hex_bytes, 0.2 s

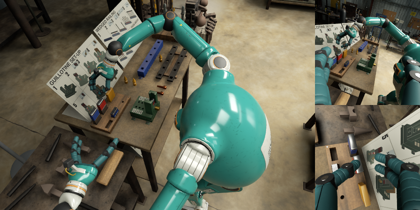R -362 797 738, -53 76 -37, -78 -28 56, 26, tips 0 -22 146, 12 21 147, -12 21 147. L -254 641 353, 17 7 98, 97 -20 -15, 126, tips 0 75 145, 12 -74 147, -12 -74 147. Base. Camera 982, -5 79 62, 100 7 0

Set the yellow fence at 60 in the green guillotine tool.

6B382E777948920814C9D800800800800800800800800800800800800800800800000800800800800800800800800800800800800
